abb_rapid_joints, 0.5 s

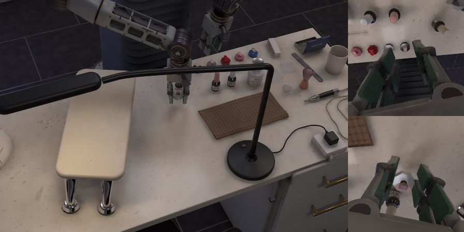R joints 95 29 -111 87 95 -71 -100, 605 -100 820, 0 1 -100, -39 -92 -1, 34. L joints 91 29 -90 91 102 -94 -105, 535 46 946, -20 -4 -98, 21 -98 0, 34. Torso joints 292. Camera 1794 -678 2183, -60 29 -74, 40 92 3
T_ROB_R: MoveAbsJ [94.6,28.8,-111.2,87.0,95.0,-70.8,-100.1], vmax, fine, tool0;
T_ROB_R: g_MoveTo 33.7;
T_ROB_L: MoveAbsJ [90.8,28.6,-89.8,91.4,102.0,-93.7,-104.5], vmax, fine, tool0;
T_ROB_L: g_MoveTo 33.8;
Set_torso [291.7];

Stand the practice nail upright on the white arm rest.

T_ROB_R: MoveAbsJ [103.9,37.1,-110.1,88.6,101.8,-78.6,-86.3], vmax, fine, tool0;
T_ROB_R: g_MoveTo 0.0;
T_ROB_L: MoveAbsJ [90.8,28.6,-89.7,91.3,102.0,-93.7,-104.5], vmax, fine, tool0;
